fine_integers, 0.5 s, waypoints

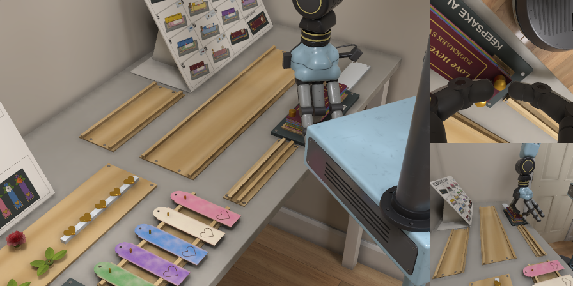R 438 51 54, -4 1 -100, -96 29 4, 16, tips 0 -21 157, 30 125 157, 0 18 160, -30 121 160. Camera -551 719 853, 73 -33 -60, -41 -91 -1
43770,5082,5419,18555,-25044,-456,1560,0,-2074,15742,3035,12480,15672,0,1816,16001,-3034,12114,16024

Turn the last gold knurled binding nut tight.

43705,5022,5173,21875,-22164,-424,480,0,-1574,15742,3034,12422,15674,0,1164,16003,-3034,12523,15704
